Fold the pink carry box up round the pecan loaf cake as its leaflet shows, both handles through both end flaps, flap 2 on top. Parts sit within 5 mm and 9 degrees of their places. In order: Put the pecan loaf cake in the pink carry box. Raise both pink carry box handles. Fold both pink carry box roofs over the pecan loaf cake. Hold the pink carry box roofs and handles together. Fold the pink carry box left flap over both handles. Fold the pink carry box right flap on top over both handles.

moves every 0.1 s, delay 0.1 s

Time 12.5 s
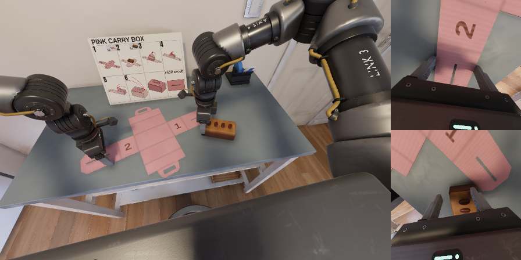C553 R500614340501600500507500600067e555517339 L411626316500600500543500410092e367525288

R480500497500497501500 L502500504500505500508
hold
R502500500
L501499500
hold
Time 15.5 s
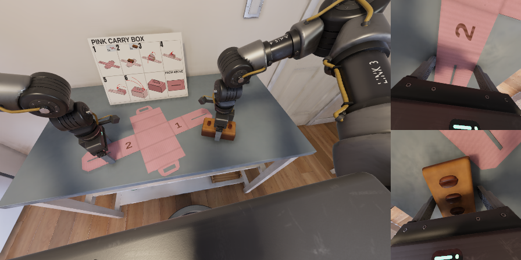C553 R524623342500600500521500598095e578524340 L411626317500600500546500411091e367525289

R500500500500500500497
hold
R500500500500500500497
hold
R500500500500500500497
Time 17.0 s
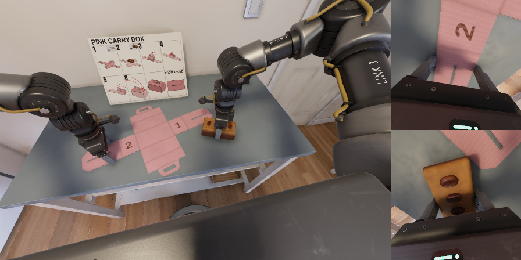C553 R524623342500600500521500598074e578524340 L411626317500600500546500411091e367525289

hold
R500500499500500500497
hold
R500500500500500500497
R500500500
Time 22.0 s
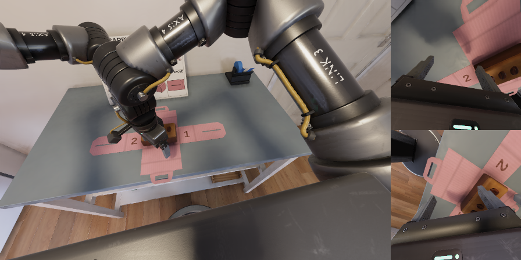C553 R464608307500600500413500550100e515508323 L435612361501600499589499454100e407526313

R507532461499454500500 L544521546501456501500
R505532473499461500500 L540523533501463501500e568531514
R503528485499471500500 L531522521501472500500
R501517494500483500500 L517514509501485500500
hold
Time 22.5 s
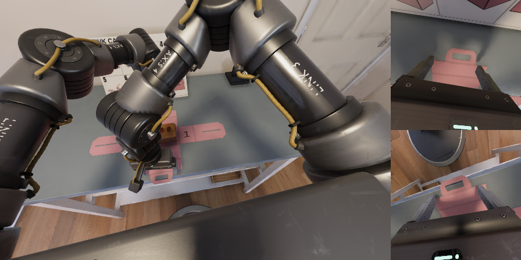C553 R466621293500600500401500488100e507514320 L453621377500600499599500512100e435539319

L500501501501499501500
hold
hold
hold
hold
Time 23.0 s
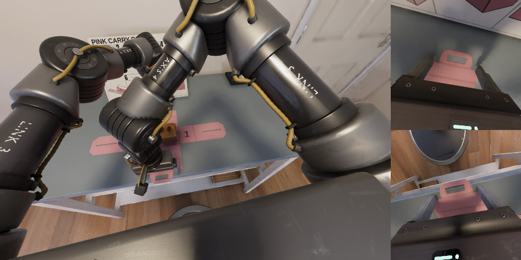C553 R467622293500600500401500485100e507514320 L454622377500600500599500515100e436539319

R499505499500500500496 L499505500500500499496
R500510499 L500511500
R501512499 L500513500500500500500
R501510500 L500510500
R500505500
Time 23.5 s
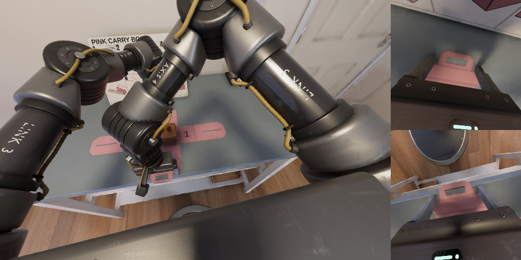C553 R467626292500600500401500485100e506517321 L454626377500600500599500515096e436542319

hold
hold
R500501500500501500474 L500502500500500500474
hold
hold
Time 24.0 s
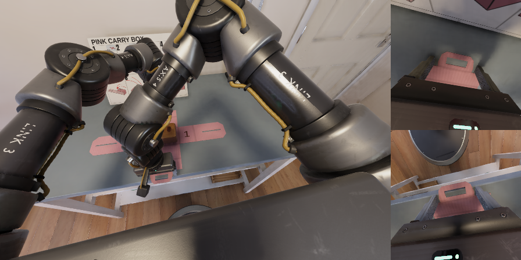C553 R467626292500600500401500485083e505518321 L454626378500600500599500515088e436542319

hold
hold
hold
R500497501 L501498500
R500492501 L501493499
R500484502 L501483498
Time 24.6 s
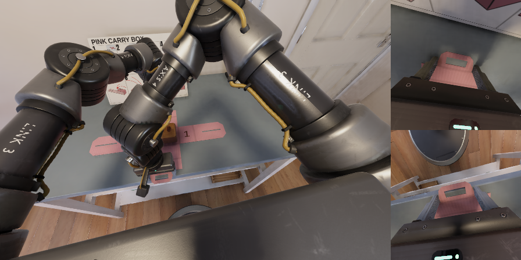C553 R467625292500600500401500486083e506517321 L454625377500600500599500515083e436541319

R499476504 L501475496
R499469508 L501467492
R498464512 L502465488
R497464517 L502464483e480467493
R496465521 L503466479e480464491
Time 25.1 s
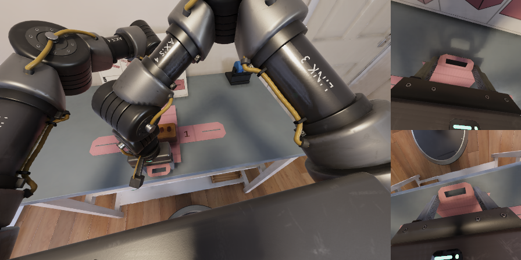C553 R466611296500600500401500486083e512507320 L454611374500600501599500515083e430530317

R496469525 L504469475e478466490
R495471528 L505472472e478469489
R495477529 L505477471e480471488
R495482528 L505482472
R496488523500500501500 L504488476
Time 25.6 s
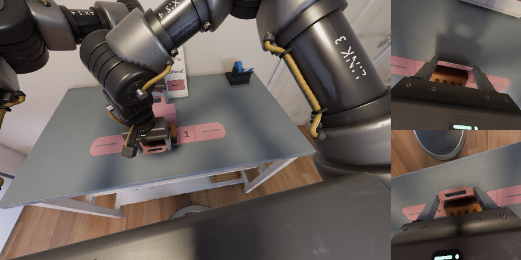C553 R464599309501600500401501485083e519500320 L456599361499600501599500515083e420515312

R497492518 L503492482
R498496511 L501497490
L500499496
hold
R500500500
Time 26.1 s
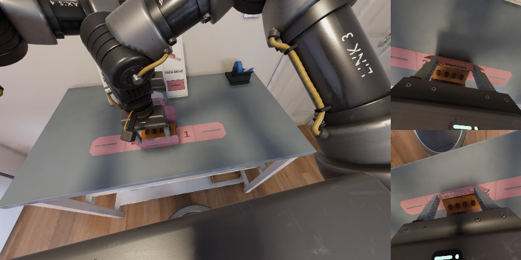C553 R463597314501600500401501485083e520499320 L457597356500600500599500515083e417513311

hold
R500500500500500501513 L500501500500501500513
hold
hold
hold
R504499498499503504514 L496498501501503495514
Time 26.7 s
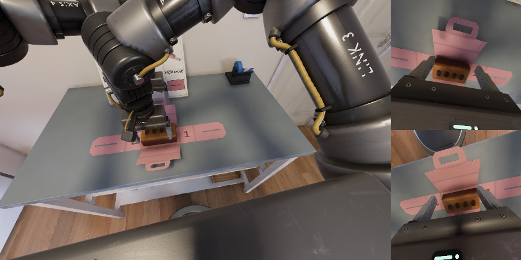C553 R464597314500600500401500485096e520499320 L457597356500600500599500515096e417514311

R512496495498509512500 L489496503502508488500
R522497495494515521500e567507533 L478496505505515478500
R530501496491520529500 L470501505509521471500
R534507499487523534500 L466507503513523466500
R534514501483524535500 L466514499516524464500e411548460
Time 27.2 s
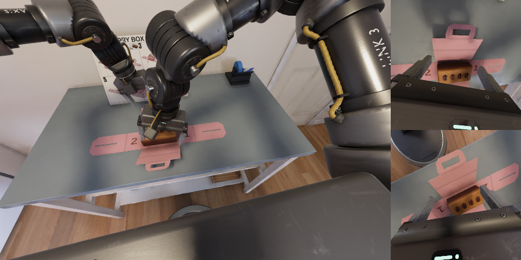C553 R474597312465593495407465511110e552506334 L447597358535594506593466489110e387522303

R529521503480523535500 L471521496519523464500
R523528504477521535500 L477528494522521465500
R514529504478517531500 L486529495522517469500
R504525503482513524500e559587486 L497525498518512475500e479539482
R497517502488508516500e530555488 L503517499513507483500e490536489
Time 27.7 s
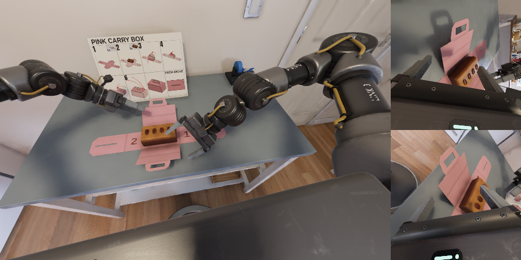C553 R482608313421559488444436553110e596551338 L438609356579560512556436448110e361547288

hold
R498503500 L500503499502501497500
R499499499500500501500
hold
hold
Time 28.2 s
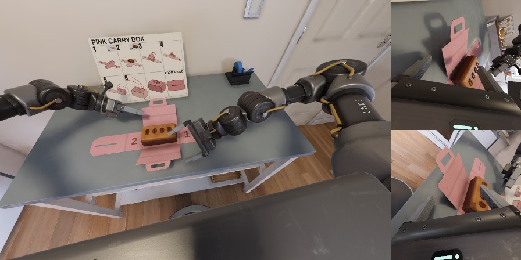C553 R482611313416553487451435558110e600558336 L439611356584553512550435442110e361553287

R500500500
hold
R494501499 L506501501
R485503496 L517503503
R479500496499500501500 L523500503501500499500
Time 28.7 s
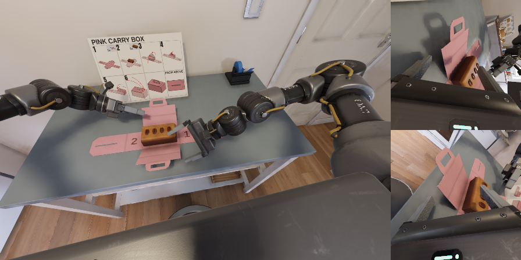C553 R479611313416553487451435558110e597559337 L441611357584553512550435442110e362554288

R480491500498502502500 L521491500503502497500
R487481508494505503500 L513481493507505496500
R493474515489509504500 L507474483511509496500
R498474522486512504500 L502473475514511496500
R500476528484513504500e514490496 L501475470516513496500
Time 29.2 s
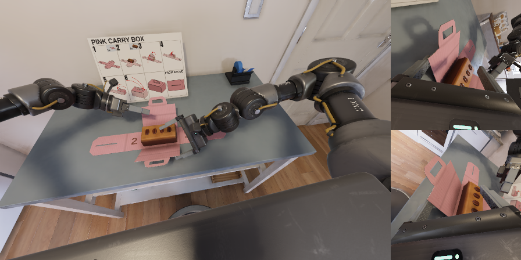C553 R474603318412547490460441570110e595557338 L447603352588547510540441430110e360553286

R501480532484513505500e513494495 L500481468517514495500e486493480
R500485536482513505500 L500486465518514495500
R500491537482513505500 L500491464518513495500
R500497534482511505500 L500496465517511495500
R500501529483508504500 L500501471517508496500
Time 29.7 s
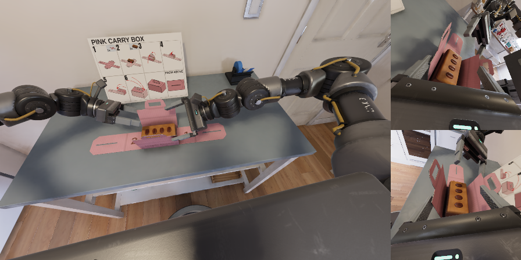C553 R474597334408538496480462590110e600557336 L447597336592538504520462410110e352552275

R499505522483505501500 L500506478517505499500
R499508514481503498500 L501508486519503502500
R499510506479502497500 L500510494521501503500
R500509500481501497478 L500509499519501503500
R501507496486500497500 L499507501514500502500
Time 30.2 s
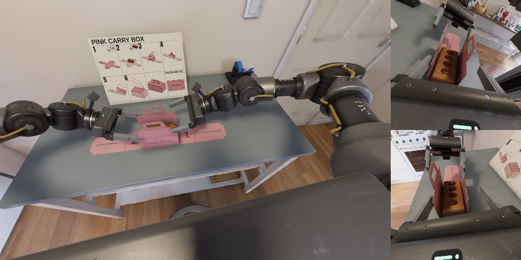C553 R474600340408537489485493599110e599560336 L447601330592537511515492401110e349554269

R501504493492500498460 L500503503508500501494
R502502492496500499460 L501499506e502496505
R502501493499500500460 L505495508501500499474e504495509
R501501496500500500460 L512491509e506497512
R501503499 L517492506501500498460
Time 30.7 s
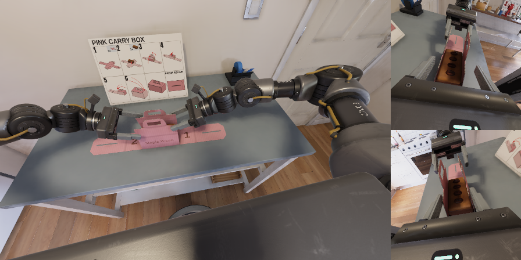C553 R474602337408538486485500599051e599561336 L449600333592536514515500401084e350554271

R500504500 L520493505501500498460
R500504500500500500503 L516498503500500498460
L509499501500500499460
L503501501500500500460
L500500500
